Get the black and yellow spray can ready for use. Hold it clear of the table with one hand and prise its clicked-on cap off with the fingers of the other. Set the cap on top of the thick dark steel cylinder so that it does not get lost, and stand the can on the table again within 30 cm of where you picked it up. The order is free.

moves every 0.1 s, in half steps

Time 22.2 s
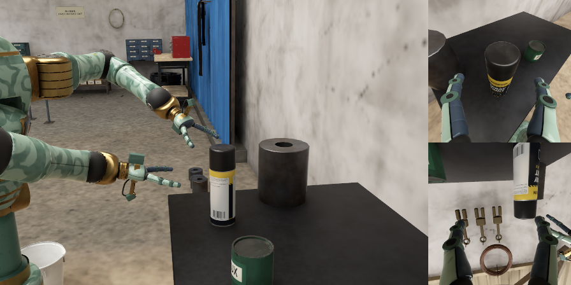C516 R477579453594523525474500597083t500450596i500549597e414543389 L493569489569550448440500420083t500550596i500451597e417527549

hold
hold
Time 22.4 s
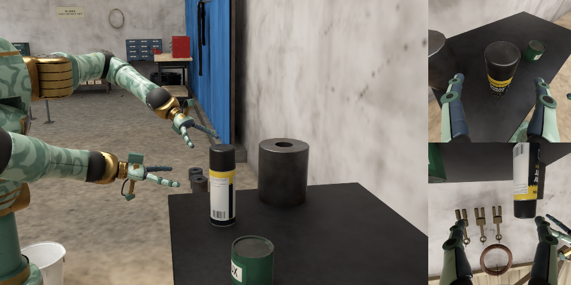C516 R476579453594523525474500597083t500450596i500549597e414543389 L493569489569550448440500420083t500550596i500451597e417528549

L499500496
L511510482
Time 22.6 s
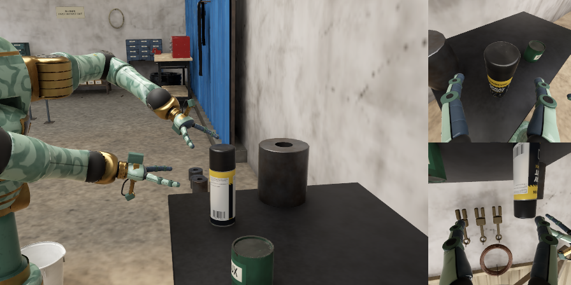C516 R476579453594523525474500597083t500450596i500549597e414543389 L494570488569550448440500420083t500550596i500451597e417528549

L524524466t500496500i500506500
L538532458t500488500i500512500
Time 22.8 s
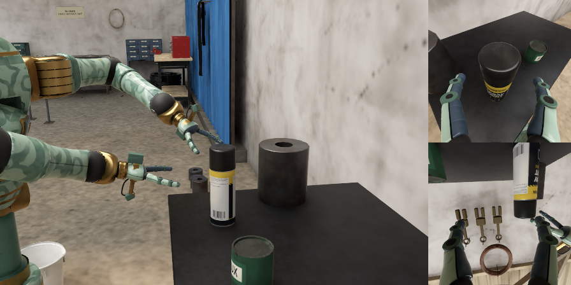C516 R477579453594523525474500597083t500450596i500549597e414543389 L497573484569550448440500420082t500547597i500454597e421532548

L544534459t500488500i500512500
L536526468t500490500i500511500
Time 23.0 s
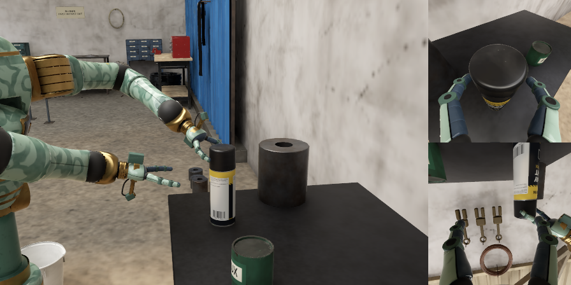C516 R477579453594523525474500597083t500450596i500549597e414543389 L503577480569550448440500420065t500538597i500462597e428535545

L522516477t500493500i500511500
L508508487t500495500i500498500
